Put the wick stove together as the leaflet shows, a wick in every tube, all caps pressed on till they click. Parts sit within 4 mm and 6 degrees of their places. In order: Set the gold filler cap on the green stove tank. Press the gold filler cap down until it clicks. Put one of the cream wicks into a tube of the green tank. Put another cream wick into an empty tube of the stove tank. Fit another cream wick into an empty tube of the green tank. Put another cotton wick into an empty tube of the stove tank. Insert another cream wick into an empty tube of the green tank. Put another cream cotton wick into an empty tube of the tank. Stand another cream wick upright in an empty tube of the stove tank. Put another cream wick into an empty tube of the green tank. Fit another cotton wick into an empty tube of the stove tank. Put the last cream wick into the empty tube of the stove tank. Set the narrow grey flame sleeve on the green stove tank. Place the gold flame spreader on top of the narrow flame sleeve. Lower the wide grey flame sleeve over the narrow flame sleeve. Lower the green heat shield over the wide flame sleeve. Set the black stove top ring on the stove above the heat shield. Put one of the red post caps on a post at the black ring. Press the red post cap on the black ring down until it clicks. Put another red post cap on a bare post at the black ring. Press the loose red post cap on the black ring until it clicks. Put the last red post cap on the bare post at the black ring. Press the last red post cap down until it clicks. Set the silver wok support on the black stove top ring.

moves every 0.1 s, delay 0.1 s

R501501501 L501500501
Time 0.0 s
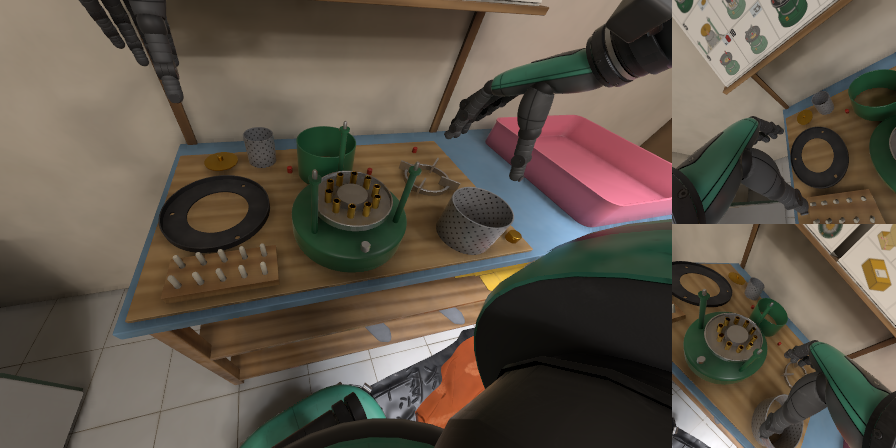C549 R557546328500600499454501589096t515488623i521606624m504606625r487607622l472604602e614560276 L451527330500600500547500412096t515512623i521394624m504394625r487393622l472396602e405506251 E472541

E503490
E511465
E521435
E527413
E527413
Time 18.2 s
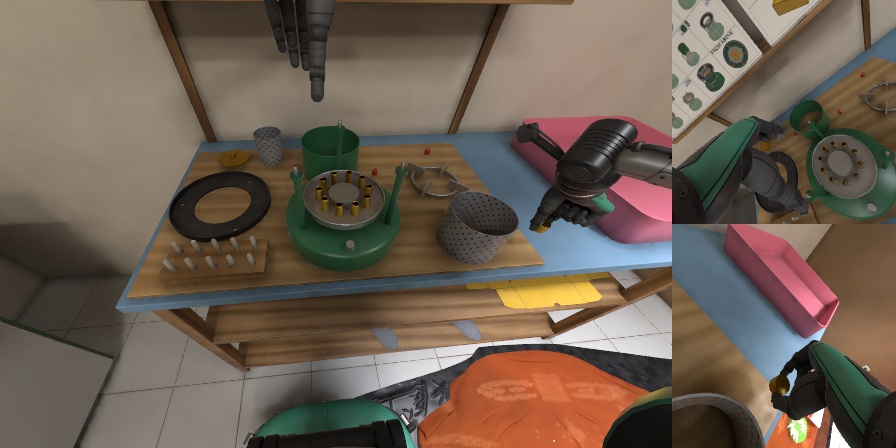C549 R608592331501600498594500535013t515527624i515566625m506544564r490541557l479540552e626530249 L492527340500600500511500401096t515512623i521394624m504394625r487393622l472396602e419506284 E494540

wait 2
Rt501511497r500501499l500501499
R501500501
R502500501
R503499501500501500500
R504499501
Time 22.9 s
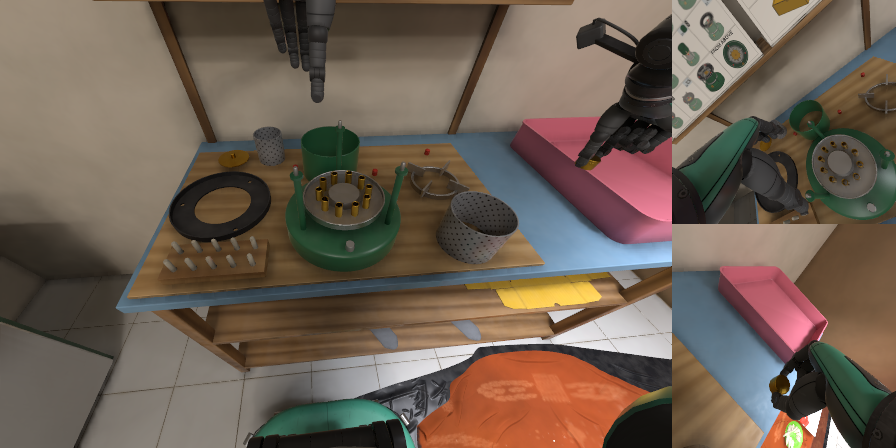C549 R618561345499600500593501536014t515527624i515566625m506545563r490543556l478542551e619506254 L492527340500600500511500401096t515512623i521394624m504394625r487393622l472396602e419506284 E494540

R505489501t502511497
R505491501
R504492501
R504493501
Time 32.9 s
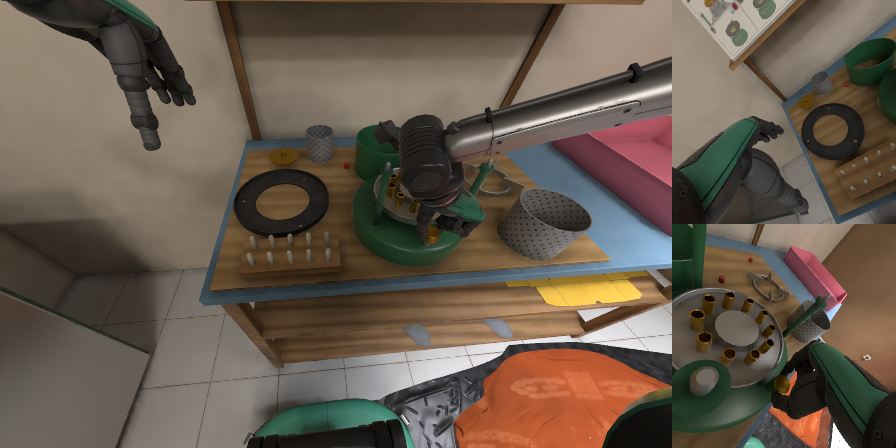C549 R545587320498600498592502540014t515527624i515566625m506545563r490543556l478542551e594503284 L447534325501600500511500401096t515512623i521394624m504394625r487393622l472396602e382519257 E494540

R500507500
R500507499
R500506499
hold
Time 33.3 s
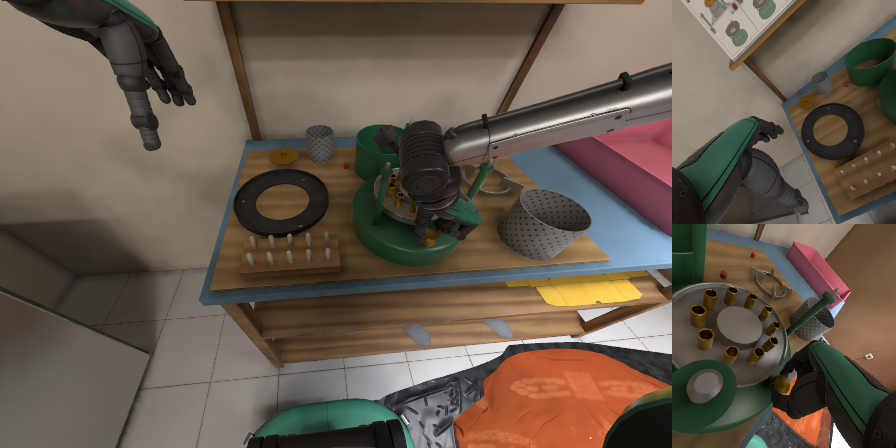C549 R545589320498600497592503540013t515527624i515566625m506545563r490543556l478542551e594503285 L447534325501600500511500401096t515512623i521394624m504394625r487393622l472396602e382519257 E494540

R499502500
hold
hold
R500500500
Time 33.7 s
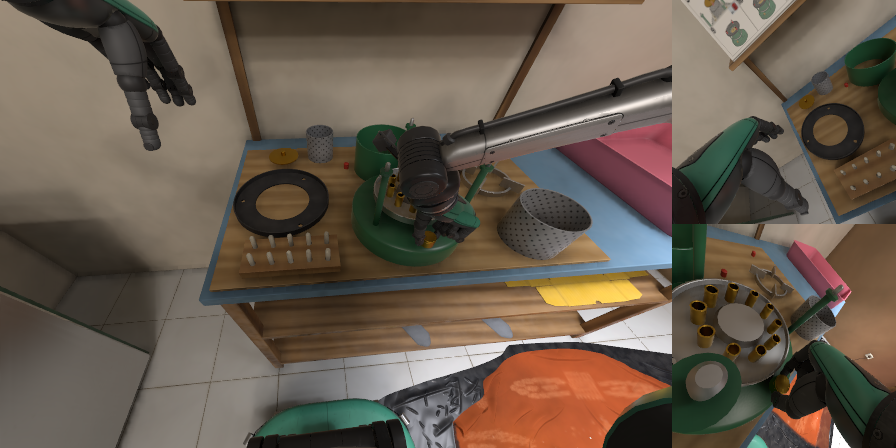C549 R545590320498600497592503540013t515527624i515566625m506545563r490543556l478542551e594504285 L447534325501600500511500401096t515512623i521394624m504394625r487393622l472396602e382519257 E494540

hold
hold
Rt501505499i501494499
Rt500499500i500499500
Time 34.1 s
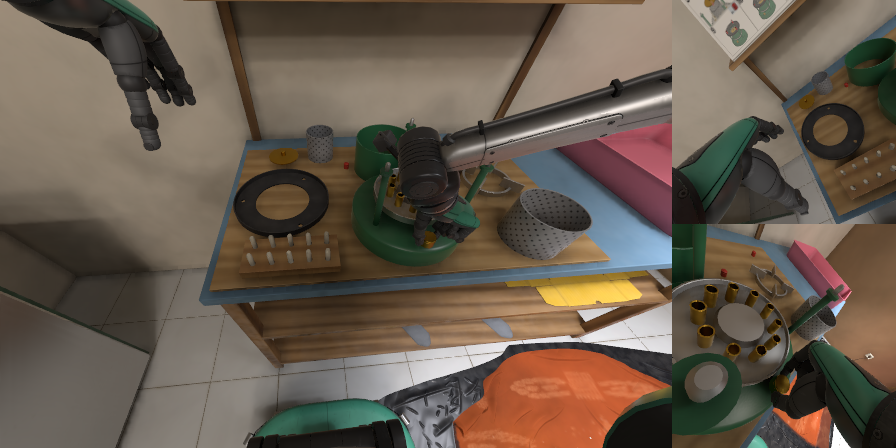C549 R545590321498600497592503540013t515527624i515566625m506545563r490543556l478542551e594504285 L447534325501600500511500401096t515512623i521394624m504394625r487393622l472396602e382519257 E494540

Ri500501500
Rt500498500i500501500
Rt500498500i500502500
Rt500497500i500502500
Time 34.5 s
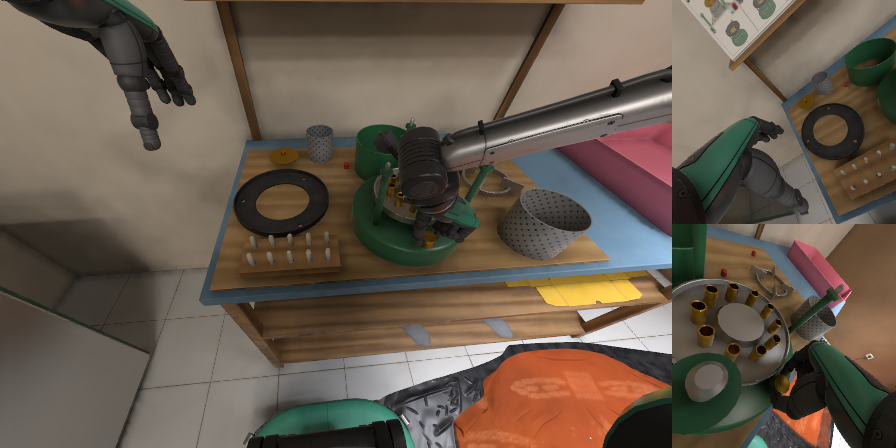C549 R545590321498600497592503540017t515525624i515569626m506545563r490543556l478542551e594504285 L447534325501600500511500401096t515512623i521394624m504394625r487393622l472396602e382519257 E494540

Rt500495500i500505500m500499504r500498503l500499503
Ri500504500m500499506r500497504
Rm500500506r500498507l501498506
Rm500500506l501499503
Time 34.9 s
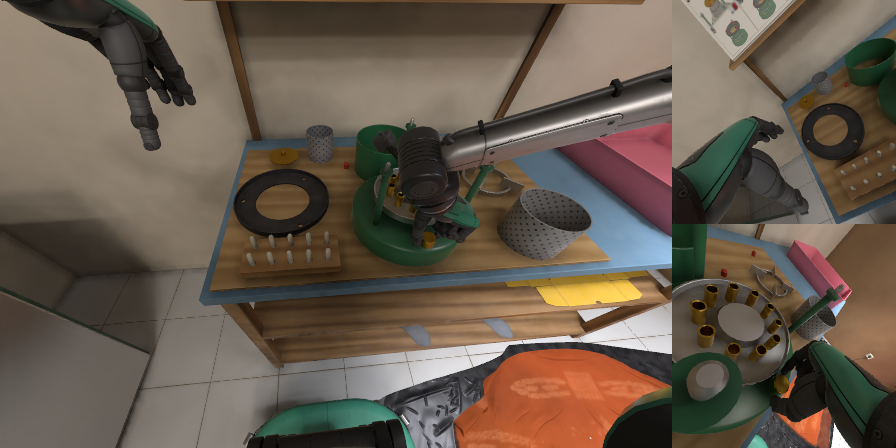C549 R545590321498600497592503540023t515521624i515573626m506544567r490541559l478541553e594504285 L447534325501600500511500401096t515512623i521394624m504394625r487393622l472396602e382519257 E494540

R500496500m500500505r500500504l500500502
R500488500m500499504r500500502l500500502
R496485499m500500502r500500502
R489487495501500500500m500500501r500500502
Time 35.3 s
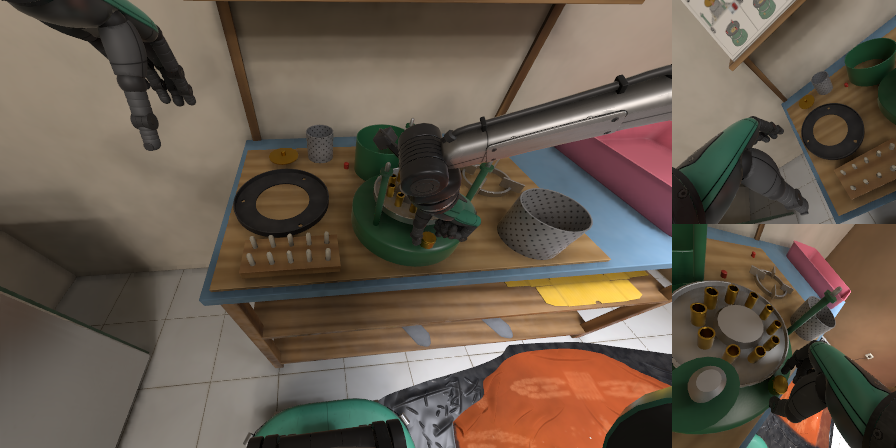C549 R545588321497600497592503540023t515520624i515574626m506543573r490540564l478540557e594502284 L447535325501600500511500401096t515512623i521394624m504394625r487393622l472396602e382519257 E494540

R485494493m500500501l500500502
R485500493
R490506496500500501500
R495509498l501499501
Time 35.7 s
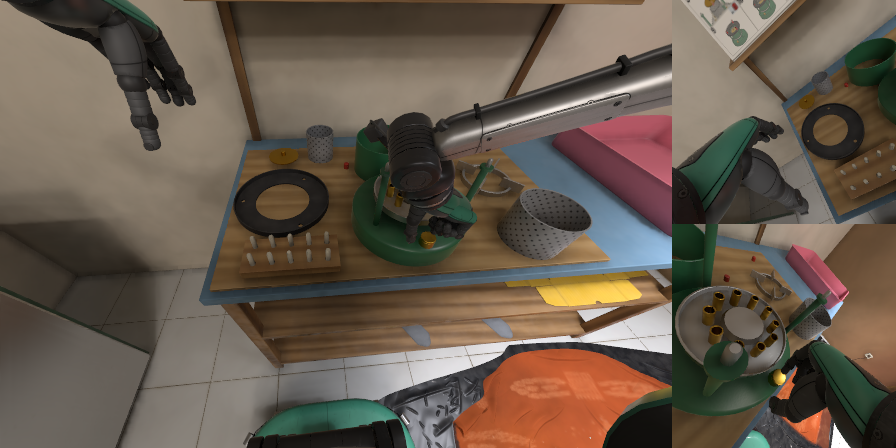C549 R540586318498600498592503540023t515520624i515574626m506543574r490540566l478540559e590501287 L447535325501600500511500401096t515512623i521394624m504394625r487393622l472396602e382519257 E494540

R499511499
R500514498
R501516498
R501516498
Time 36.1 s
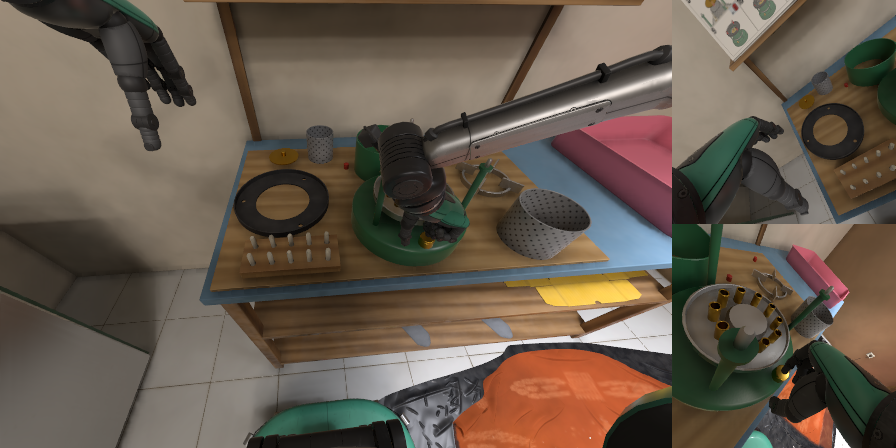C549 R539587319498600501592501540024t515520624i515574625m506543574r490540566l479539560e589501288 L447535325501600500511500401096t515512623i521394624m504394625r487393622l472396602e382519258 E494540

hold
hold
R500510499497500502500e503507502
R500505499i500500502e504505500
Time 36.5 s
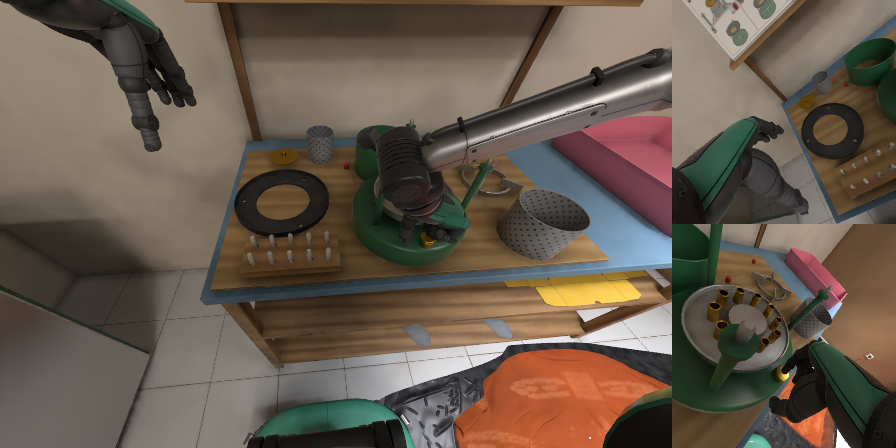C549 R540587319499600502592500540023t515520624i515574624m506543574r490540566l479539560e588501288 L447535325501600500511500401096t515512623i521394624m504394625r487393622l472396602e382519258 E494540

R501499500497500502500e505503498
R502495500
R507494503
R513495505499500501500
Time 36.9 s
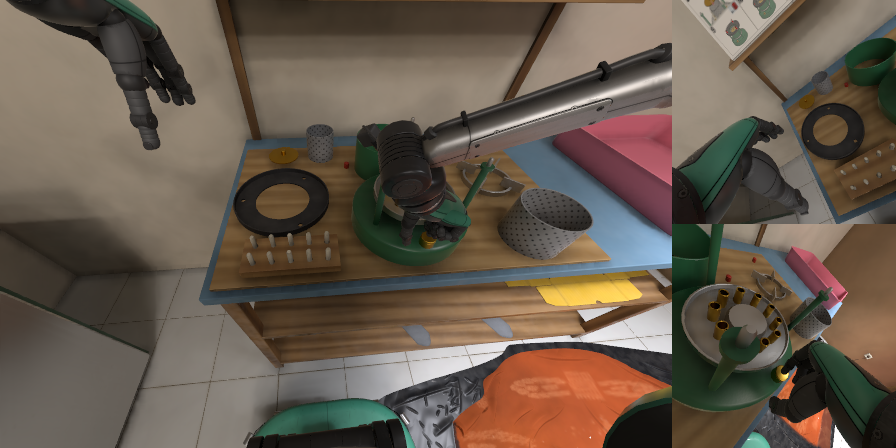C549 R540586318499600499592502540024t515520624i515574626m506543574r490540566l479539560e590501286 L447534325501600500511500401096t515512623i521394624m504394625r487393622l472396602e382518257 E494540

R515503506499500500500i500500499
R513509506
R508513504
R503512502
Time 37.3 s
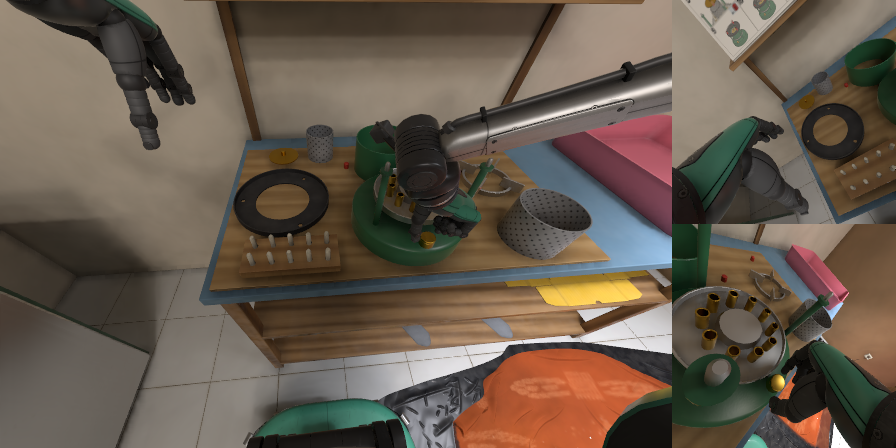C549 R545588321498600498592502540024t515520624i515574625m506543574r490540566l479539560e594503285 L447534325501600500511500401096t515512623i521394624m504394625r487393622l472396602e382519257 E494540

R500509499
R500505499
hold
hold
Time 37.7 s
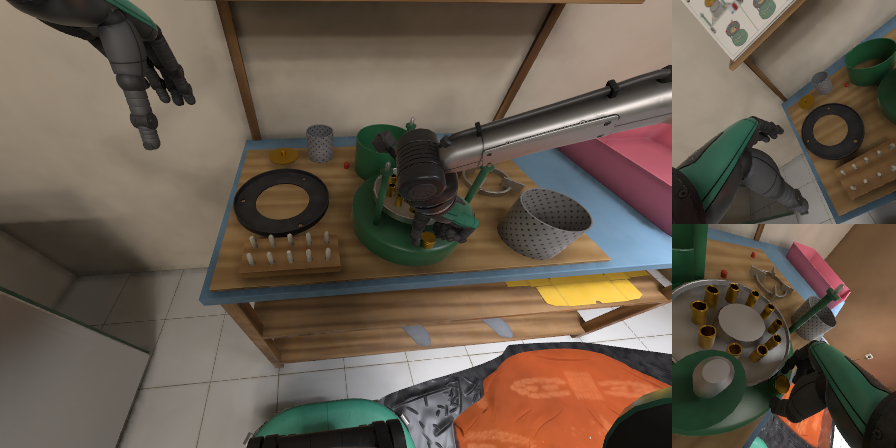C549 R545591321498600498592502540024t515520624i515574625m506543574r490540566l479539560e593504286 L447534325501600500511500401096t515512623i521394624m504394625r487393622l472396602e382519257 E494540

hold
Rt500505500i500495500
hold
Rt500505500i500495500
Rt500504500i500495500
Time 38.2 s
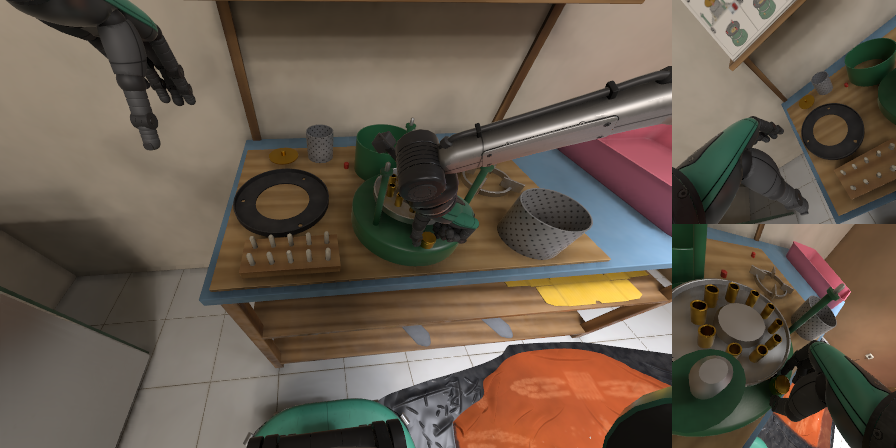C549 R545591321498600498592502540018t515524624i515570625m506543574r490540566l479539560e593504286 L447534325501600500511500401096t515512623i521394624m504394625r487393622l472396602e382519257 E494540

Rt500504500i500495500
Rt499500500i500495500
Rt500503499i500497499l500500499
Rt501508498i501493498m500500497r500500498l500500498
R500499500499500500500t501509498i501492498r500500497l501500497
Rt501509498i501491498m500500497
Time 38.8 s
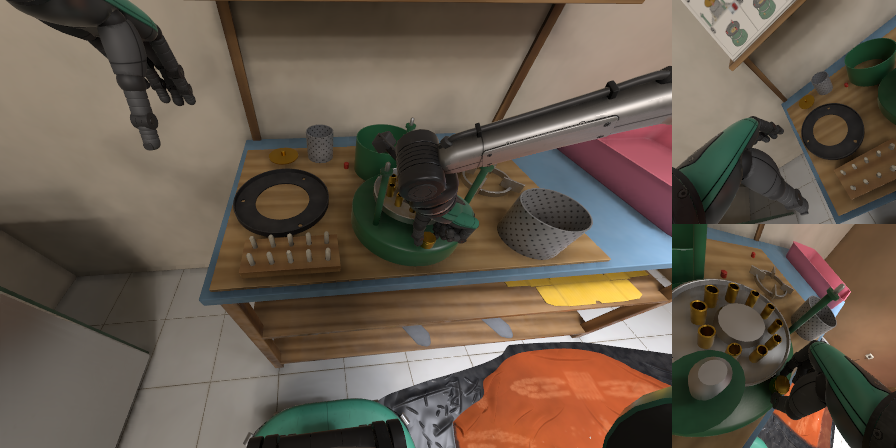C549 R545591321498600498592502540014t515526624i515567625m506544573r490540565l479539559e593504286 L447534325501600500511500401096t515512623i521394624m504394625r487393622l472396602e382519257 E494540

R500498500m500500497r500500497l501501497
Rm500500497r500500497
Rm500500497l500500498
R500498500m500500497r500500497l500500498
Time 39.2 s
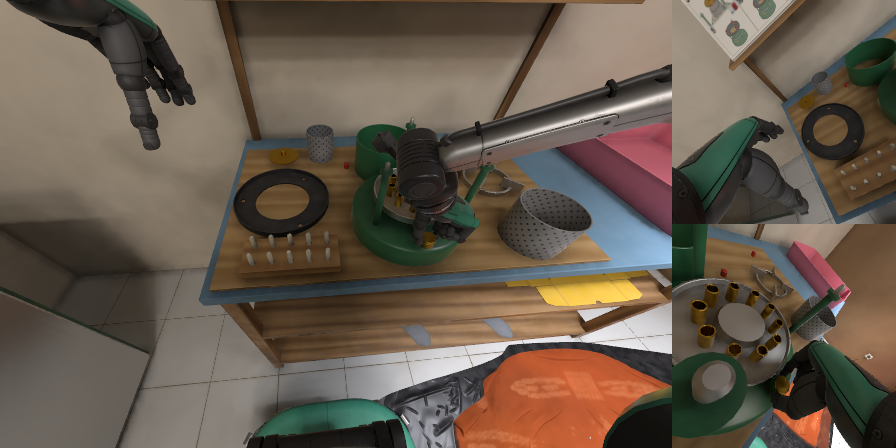C549 R545591321498600497592502540014t515526624i515566625m507544569r490540561l479540555e593504286 L447534325501600500511500401096t515512623i521394624m504394625r487393622l472396602e382519257 E494540

hold
Rm500500497r500501497l500501498
hold
Rt501507499i501494499
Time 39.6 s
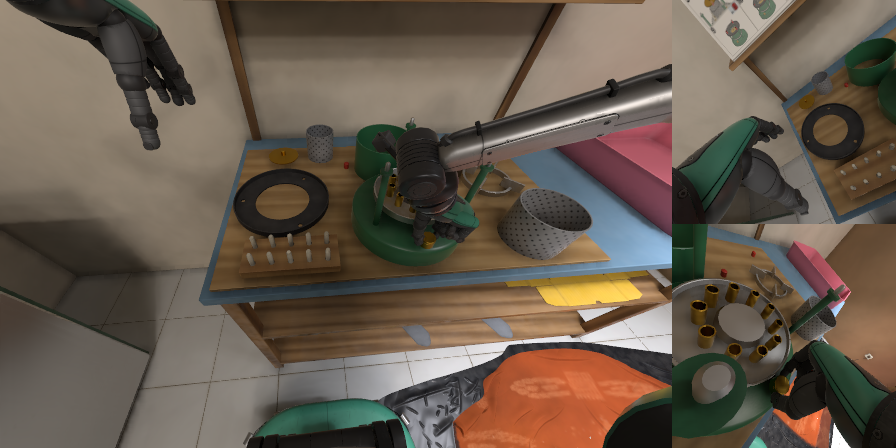C549 R545591321498600497592502540014t515526624i515566625m507544565r491541558l479540553e593503286 L447534325501600500511500401096t515512623i521394624m504394625r487393622l472396602e382519257 E494540

Rt500502500i500498500m500500501r500499501
Rt500499500i500501500l500499501
Rt500499500i500501500
Rt500498500i500502500m500500501
Rt500498500i500502500
R500500499499500500500t500495500i500505500m500500502r500500501l500500501
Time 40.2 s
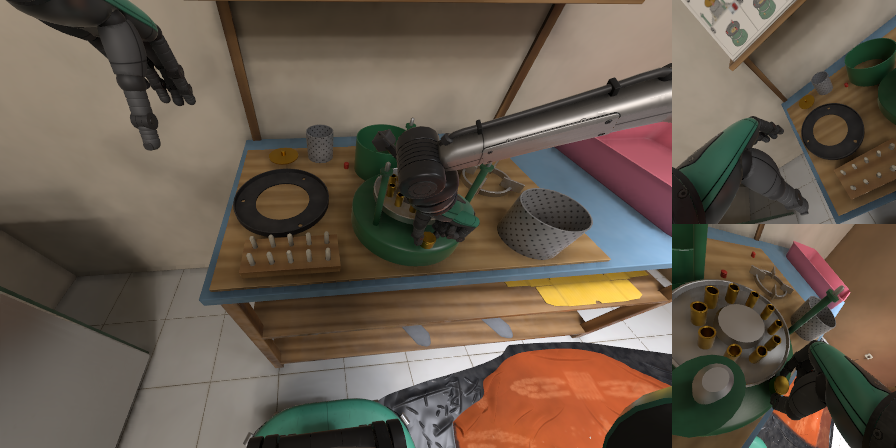C549 R545590321498600498592502540017t515524625i515569626m507544566r491540559l479539553e593503286 L447534325501600500511500401096t515512623i521394624m504394625r487393622l472396602e382519257 E494540

Rm500500504r500500502l500500503
Rm500500506l500500503
Rt500499500r500500505l500500503
Rm500500504r499501504l501500503
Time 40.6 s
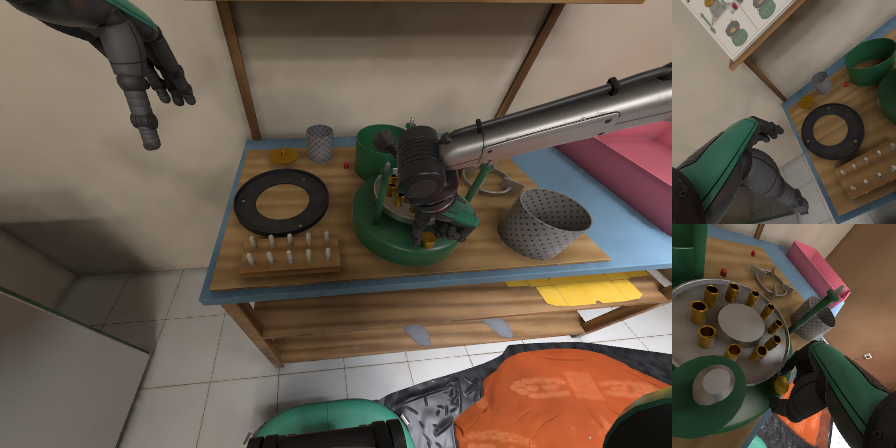C549 R545590321498600497592503539023t515520625i515573626m507543571r491540561l478539556e593503286 L447534325501600500511500401096t515512623i521394624m504394625r487393622l472396602e382519257 E494540

hold
R500498500r500500502
R500492499l500500501
R502483498r500500501
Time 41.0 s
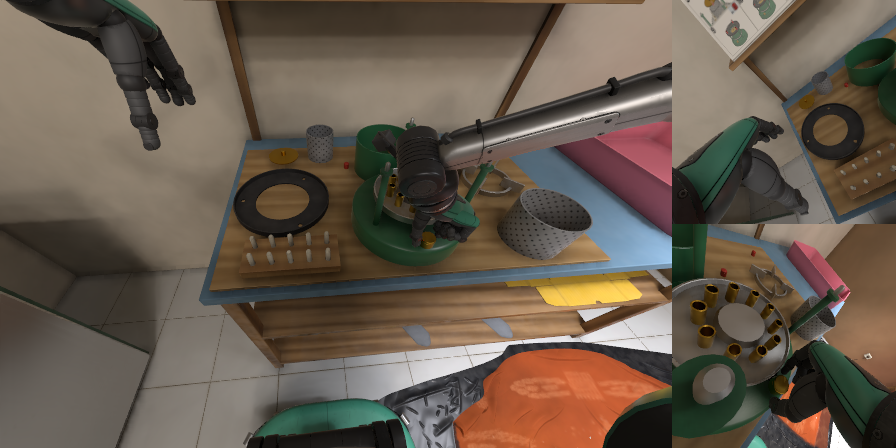C549 R545590321498600497592503540024t515520625i515573626m507543574r490540565l479539559e593503285 L447534325501600500511500401096t515512623i521394624m504394625r487393622l472396602e382519257 E494540

R507471495
R513462493e521493478
R521459492500495500500
R527462492500490500500
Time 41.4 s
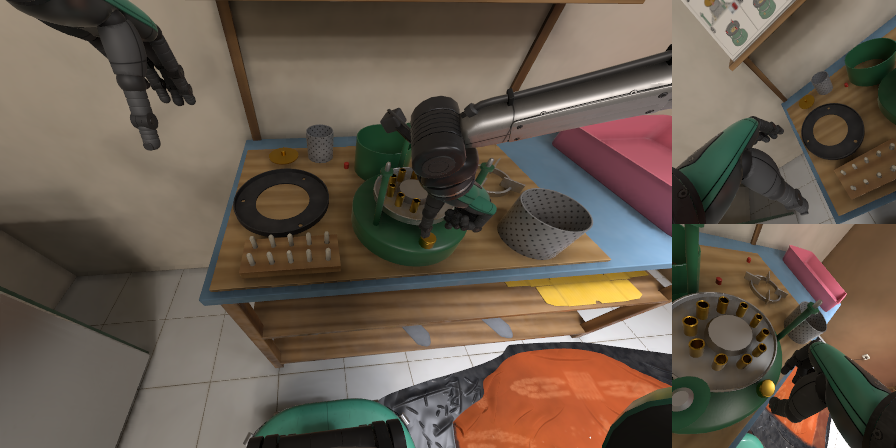C549 R549578319498600497592503540024t515520625i515573626m507543574r490540566l479539559e601500277 L447534325501600500511500401096t515512623i521394624m504394625r487393622l472396602e382519257 E494540

R530470493500484500500
R529476494500481500500
R527480495501480499500
R525482496501480499500
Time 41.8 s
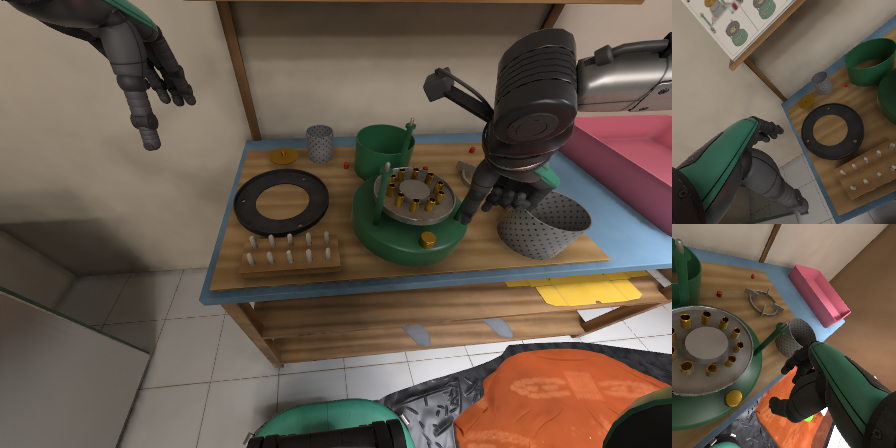C549 R560566316498600497580504559024t515520625i515573626m507543574r490540566l479539559e616508260 L447534325501600500511500401096t515512623i521394624m504394625r487393622l472396602e382519257 E494540

R524483497501480499500
R523484498500480500500
R524485499500480500500
R524486499500480499500
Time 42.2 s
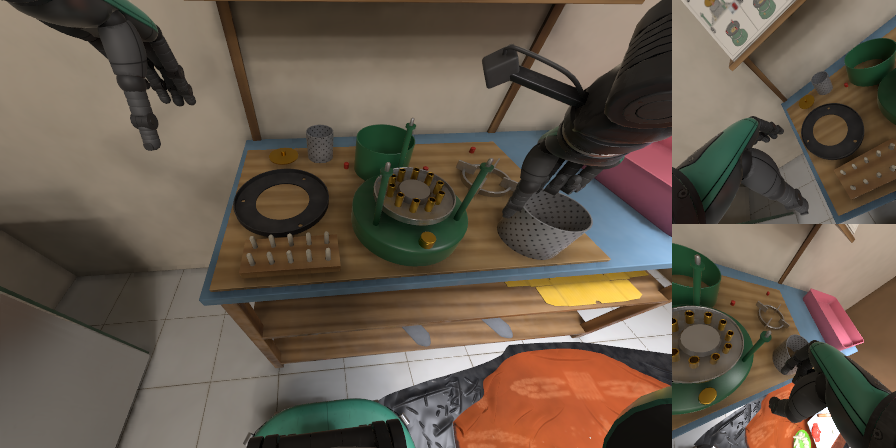C549 R569560315499600497561503579024t515520625i515573626m507543574r490540566l479539559e625526248 L447534325501600500511500401096t515512623i521394624m504394625r487393622l472396602e382519257 E494540

R524486501501480499500
R523486503501479500500
R524487505501479500500
R525487506501480499500e498525488
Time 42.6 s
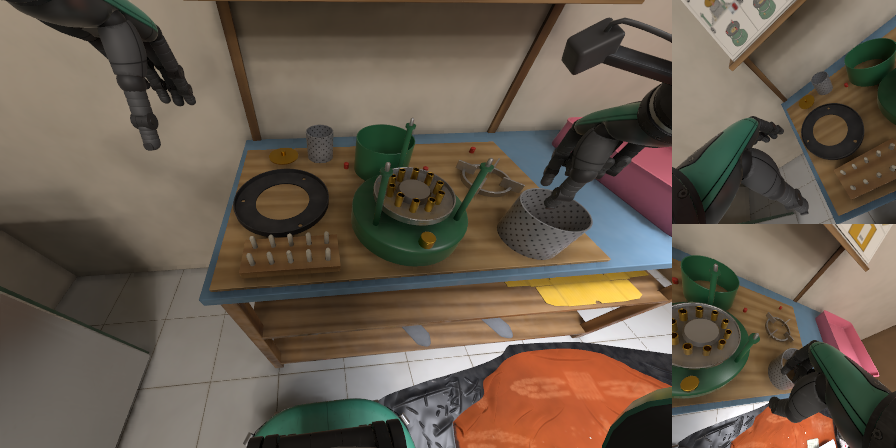C549 R579554316499600498537503593024t515520625i515573626m507543574r490540566l479539559e626544240 L447534325501600500511500401096t515512623i521394624m504394625r487393622l472396602e382519257 E494540

R526487508500480499500e499517491
R527487509500480500500e498512495
R528487511501480500500e498509498
R528488511501482500500e499504499
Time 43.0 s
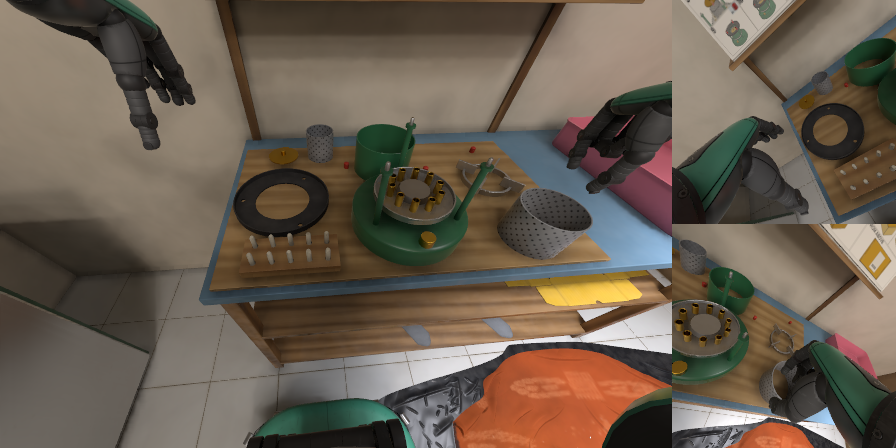C549 R590549319499600498510502599024t515520625i515573626m507543574r490540566l479539559e625549238 L447534325501600500511500401096t515512623i521394624m504394625r487393622l472396602e382518257 E494540

R524491510501486500500e500499500
R517493508501490500500
R509496504500494499500
R503498501500498499500
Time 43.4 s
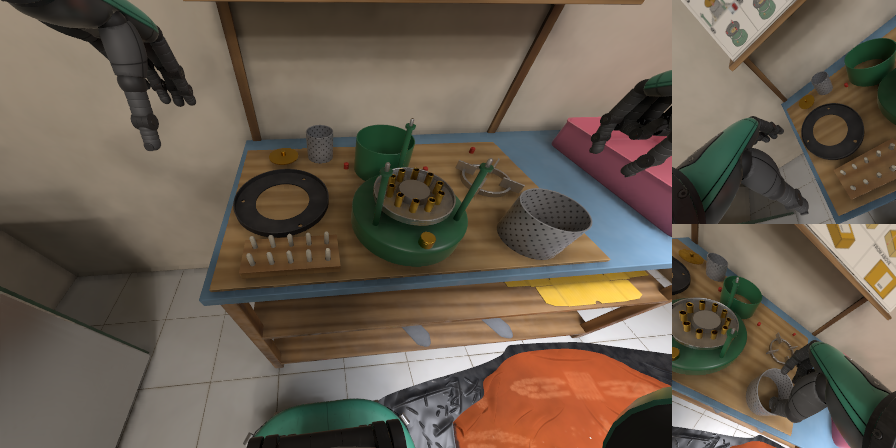C549 R598546323499600498492501600024t515520625i515573626m507543574r490540566l479539559e625549238 L447535325501600500511500401096t515512623i521394624m504394625r487393622l472396602e382519257 E494540

hold
hold
Lm500501500
Li498500500m500515500r500508501l500501501
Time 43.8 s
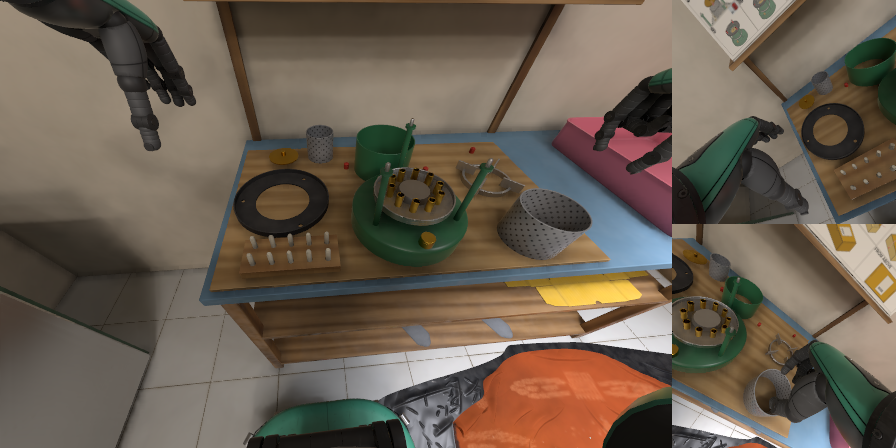C549 R598546323500600498491502600024t515520625i515573626m507543574r490540566l479539559e626549238 L447535325501600500511500401096t515512623i521394624m504394625r487393622l472396602e382519257 E494540

Li496500500m500547485r500538496l502520507
Li495500500m501555465r502563471l505552499
Lm502542453r502554450l507562471
Li498500500m502518464r502527451l505542452
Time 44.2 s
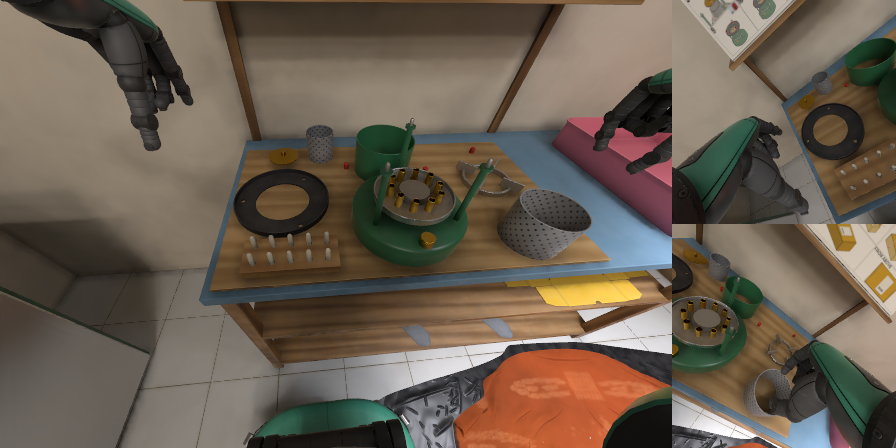C549 R598546323500600498491502600024t515520625i515573626m507543574r490540566l479539559e626549238 L447535325501600500511500401074t515512623i516395624m505451592r489455595l477448600e382519257 E494540

Lr501505473l502513461
Ll500500485
Lr500499497l501500498
Ll501500498 B500497500
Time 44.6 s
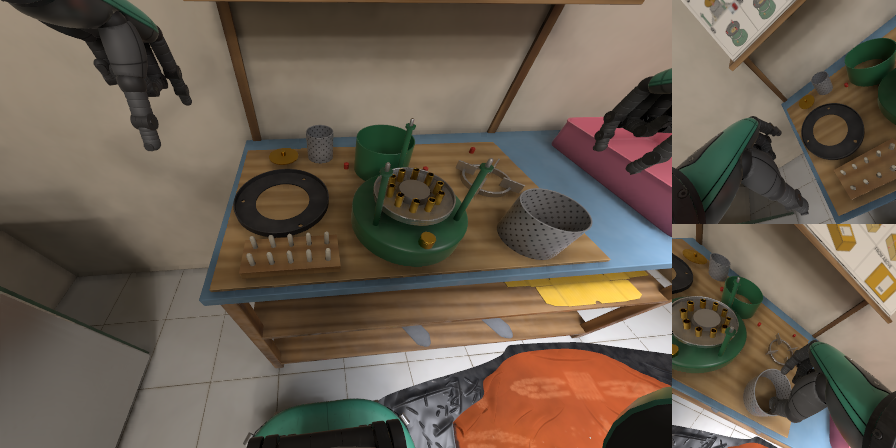C549 R598546323500600498491502600024t515520625i515573626m507543574r490540566l479539559e626549238 L447535325501600500511500401072t515512623i515394624m506457575r490460567l479462563e382519257 E494540

Ll500499497 B500488500
B500475500
B500462500
B500453500
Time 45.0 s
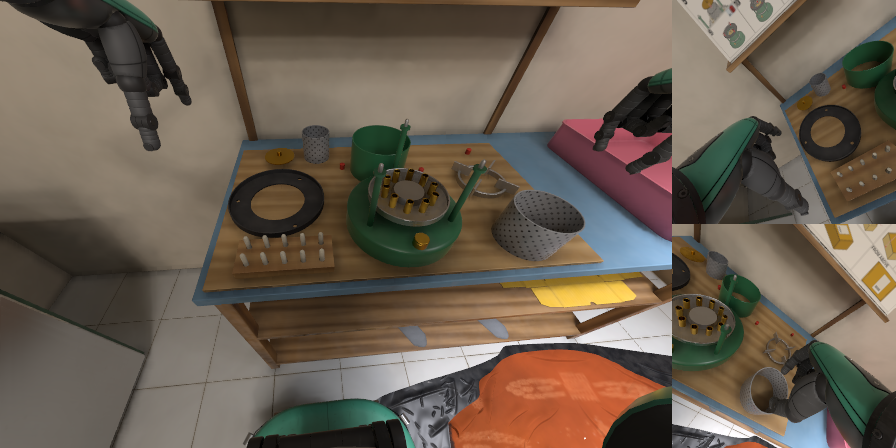C549 R599546323501600498491502600024t515520625i515573626m507543574r490540566l479539559e627549238 L447535325502600500511500401072t515512623i515394624m506457575r490459566l478461560e384519257 E494540

B500448499
B501449499
B501454499
B501464500
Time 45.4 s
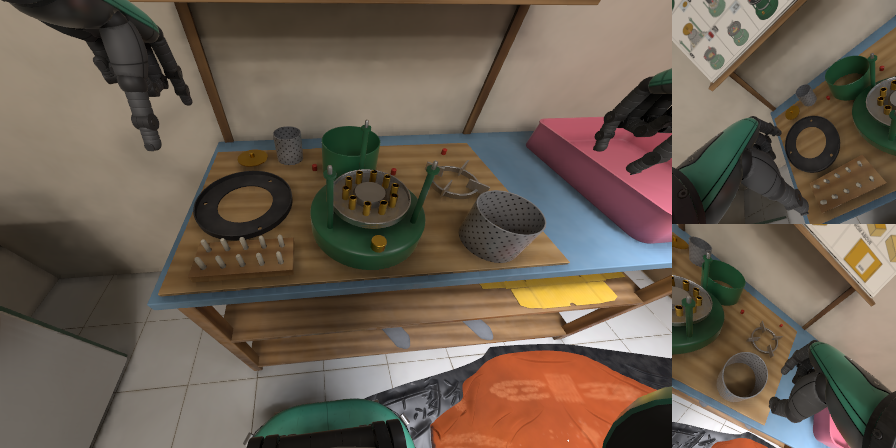C549 R599546323500600498491502600024t515520625i515573626m507543574r490540566l479539559e625549238 L447534325501600500511500401072t515512623i515394624m506457575r490459566l478461560e382519258 E494540

B500476500
B500489500
hold
hold
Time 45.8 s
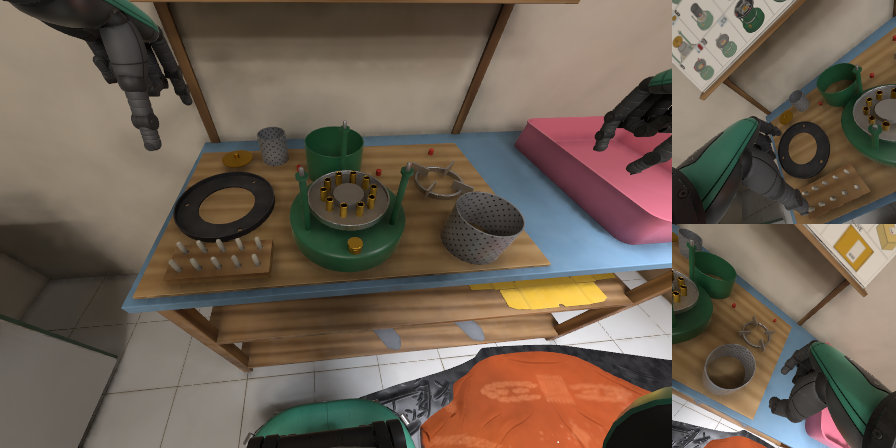C549 R599546323500600498491502600024t515520625i515573626m507543574r490540566l479539559e625549239 L447534325501600500511500401072t515512623i515394624m506457575r490459566l478461560e382519258 E494540

hold
hold
hold
hold
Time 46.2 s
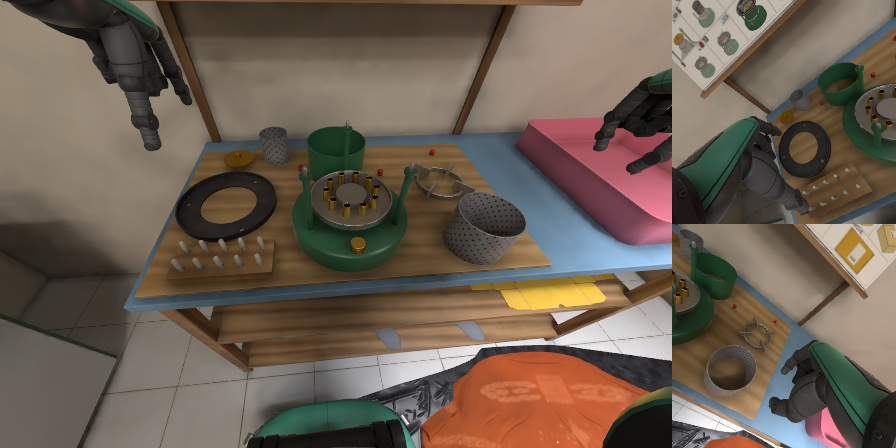C549 R599546323500600498491502600024t515520625i515573626m507543574r490540566l479539559e626549238 L447535325501600500511500401072t515512623i515394624m506457575r490459566l478461560e383519258 E494540

hold
hold
L502500501t500495501i500505501
L504500501500501500500t500489502i500510502
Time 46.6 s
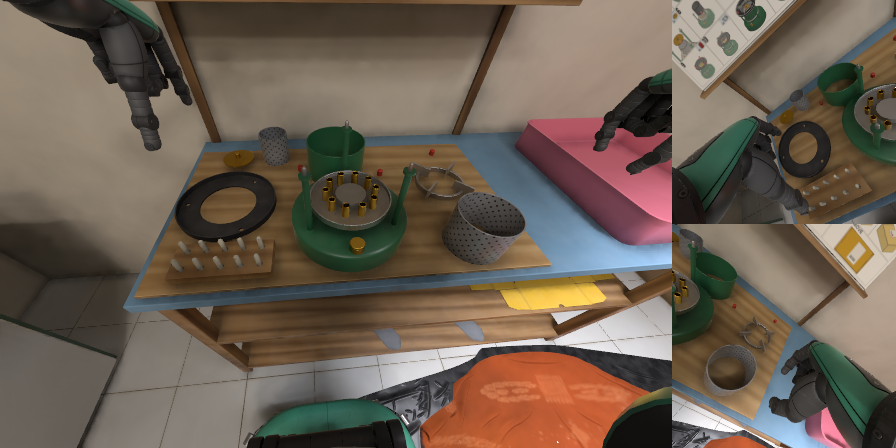C549 R599546323500600498491502600024t515520625i515573626m507543574r490540566l479539559e626549238 L447535325501600500511500401070t515511623i515396624m506457575r490459566l478461560e383519258 E494540

L506507501500504500500t500488501i500511501
L507517501500506500500t500487500i500513500
L508528501500508500500t500490500i500511500
L510534500500510500500t500489500i500512500
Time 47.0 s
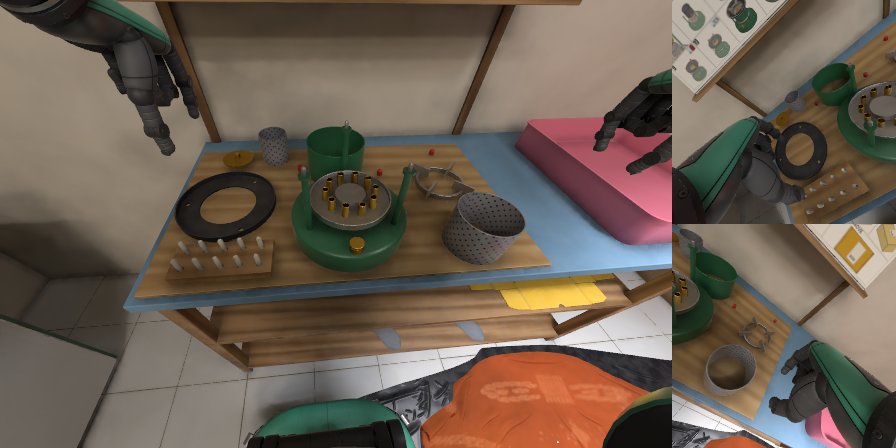C549 R599546323500600498491502600024t515520625i515573626m507543574r490540566l479539559e626549239 L450540325501600500503500400046t515495624i516412625m506457575r490459566l478461560e382521257 E494540

L511538500500512500500t500487500i500513500
L511538500500513500500t500489500i500512500
L510538500500513500500t500490500i500512500
L510538500500513500500t500491500i500512500e495512493
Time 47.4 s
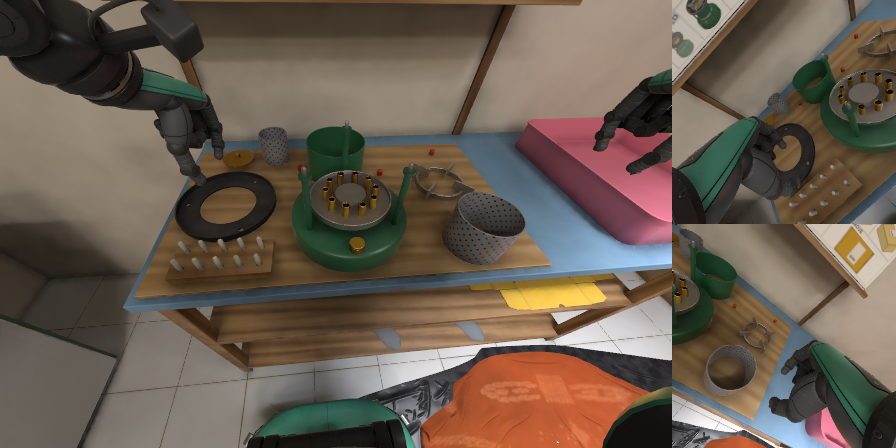C549 R599546323500600498491502600024t515520625i515573626m507543574r490540566l479539559e626549238 L453555325501600500486500401026t515482625i516427626m506457575r490459566l478461560e380528255 E494540

L510538501500514500500t500491500i500505500
L510537501500514500500t500491500i500505500
L509538500500514500500t500493498i500509498m500500499r500500499l501500499
L510538500500513499500t500499500i500502500m500499500r501500500
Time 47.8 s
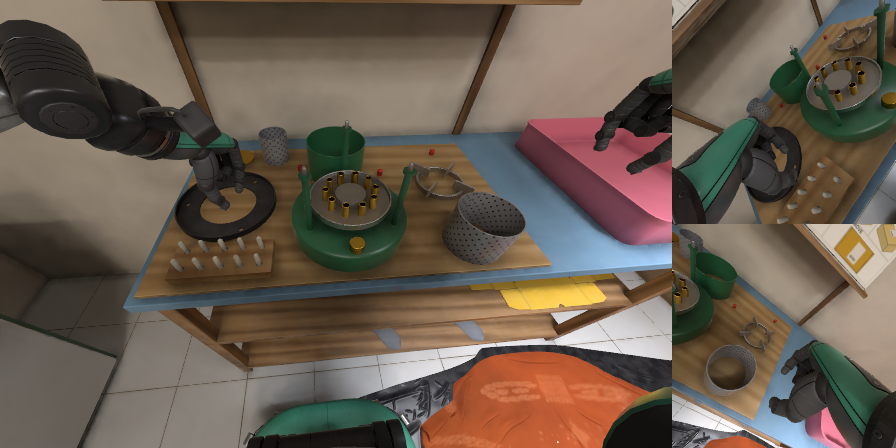C549 R599546323500600498491502600024t515520625i515573626m507543574r490540566l479539559e626549238 L457570325500600500468500405011t515472624i516436625m506457574r490459566l478461560e379533254 E494540

L509539500500513500500t500495499i500505499
L509538501500512500500t501486496i502511496m500500497r500500498l500500498
L507535500500510500500t500499500i500501500m500501500r499500500l500501500
L505530501500507500500t500504501i499494501m500500501l500500501e500507500
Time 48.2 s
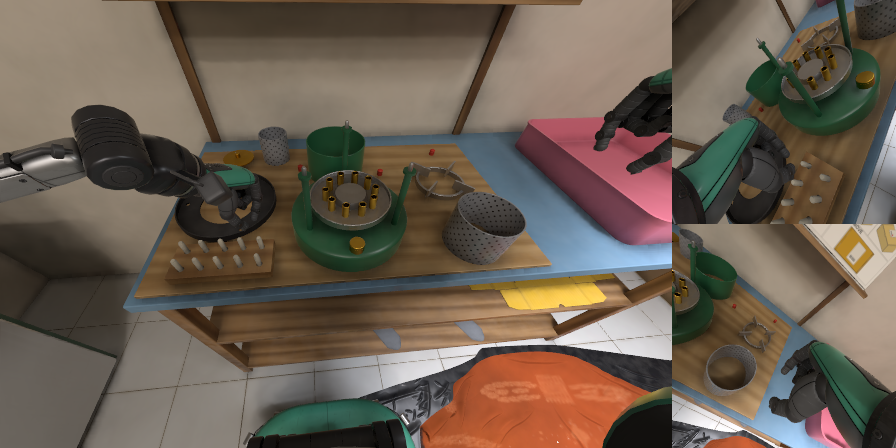C549 R599546323500600498491502600024t515520625i515573626m507543574r490540566l479539559e626549238 L460585324500600499453500412000t516463622i517445623m506457573r490460565l479461558e379538254 E494540

L504525501500505500500l500500501
L503521501i499495501r500500501
L502516500500502500500
L501513500
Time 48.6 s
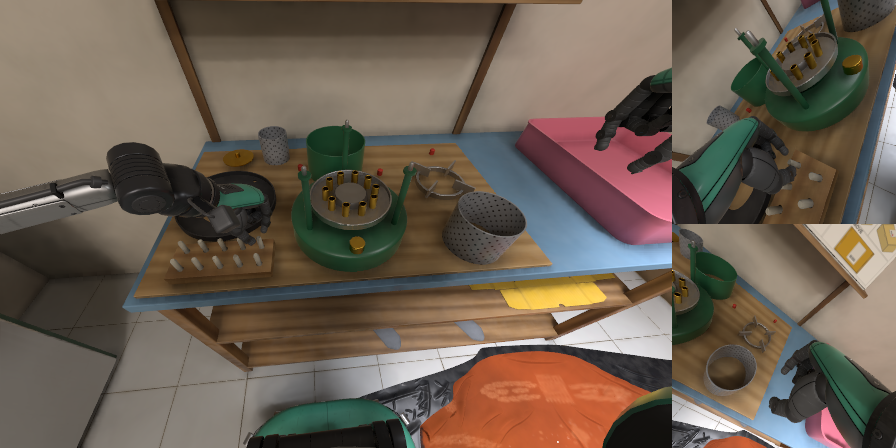C549 R599546323500600498491502600024t515520625i515573626m507543574r490540566l479539559e626549238 L461594324500600499448499415010t515470624i515436625m506456575r490460566l478461560e379540254 E494540

L501507501
L501504501
hold
hold
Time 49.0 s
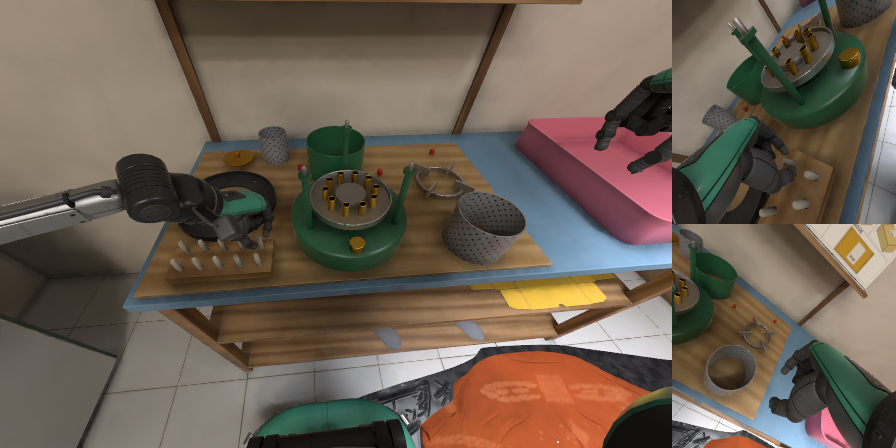C549 R599546323500600498491502600024t515520625i515573626m507543574r490540566l479539559e626549238 L461596324500600499448500415010t515470624i515436625m506456575r490460566l478461560e380541254 E494540

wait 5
Lt499495500i500504500
L500500501
Lt500496500i501505500
Lt500496500i500505500
Lt500496500i500505500
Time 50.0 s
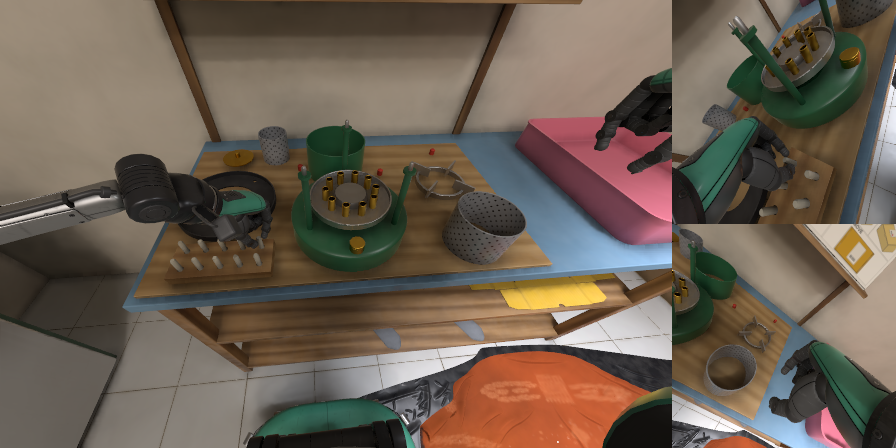C549 R599546323500600498491502600024t515520625i515573626m507543574r490540566l479539559e626549238 L461596324500600500448500415003t515466624i516440625m506456575r490460566l478461560e379541254 E494540

Lt500496500i500505500
Lt500499500i500502500
L501499501t501495498i501506498m500500498r500500499l501500499
L501491501t501493497i501508497m500500497r500500497l501500497
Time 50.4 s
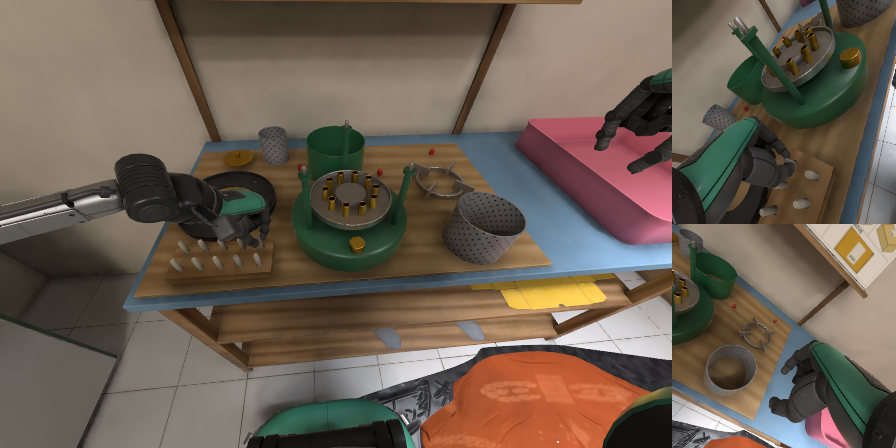C549 R599546323500600498491502600024t515520625i515573626m507543574r490540566l479539559e626549239 L461596324500600500448500415000t515464625i516443626m506456575r490460566l478461560e379541254 E494540

L501480501m500500497
L502466502t501491498i501508498m500500497r500500497
L505456504m500500497r500500497l501500498
L512449510500500500500t501491498i501508497m500500497l501500498e507482514
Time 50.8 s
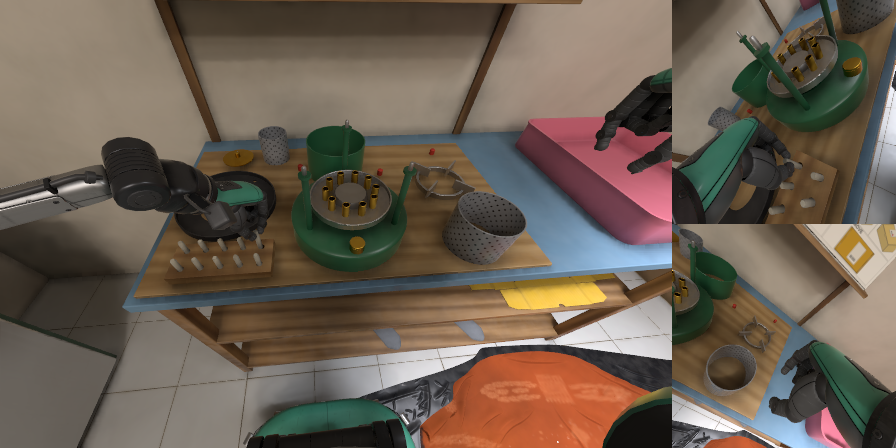C549 R599546323500600498491502600024t515520625i515573626m507543574r490540566l479539559e626549238 L461586325500600500448500415000t515463624i516444626m506456571r490460563l479461557e380537255 E494540

L520449516i501509497m500500497r500500497l500500498e514481524
L529454523m500500497l500500498e521482533
L536464528m500500497r500499497l500500498e529485539
L542474534
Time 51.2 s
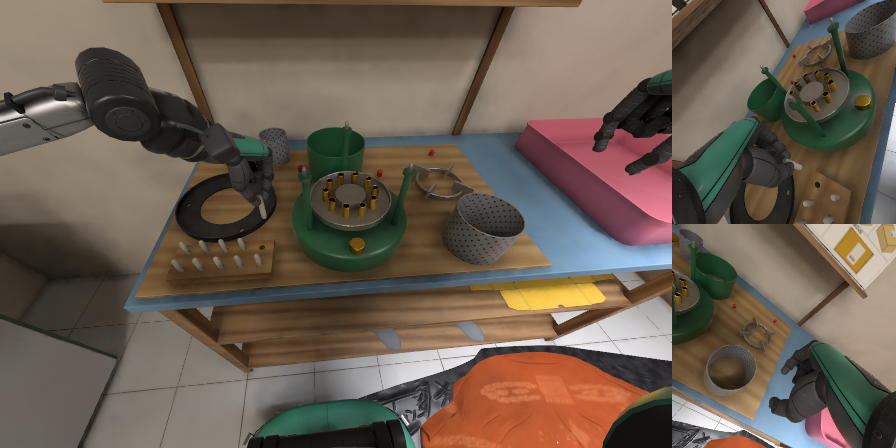C549 R599546323500600498491502600024t515520625i515573626m507543574r490540566l479539559e626549239 L469568331500600500448500415000t515463624i516444626m507456567r490460560l479461554e388531267 E494540

L545481537t502491497m500500497r500499498l500499498
L547489537
L547493538
L546500537m500499498r500499499l500499499e547495528
